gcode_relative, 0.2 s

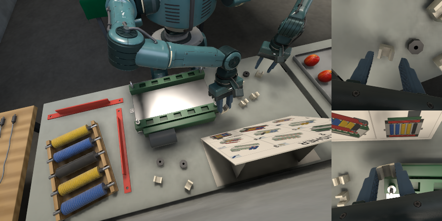R 444 60 930, 34 7 -94, 20 -98 0, 29. L 271 343 882, 1 0 -100, -67 -74 0, 46. Base. Camera 690 -198 1491, -46 5 -89, 23 97 -7

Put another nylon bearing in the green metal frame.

T1 G91 G1 X-14.9 Y-58.7 Z0.7 A-0.1 B0.0 C-3.5 S17.6
T2 G91 G1 X-0.3 Y-0.1 Z-0.5
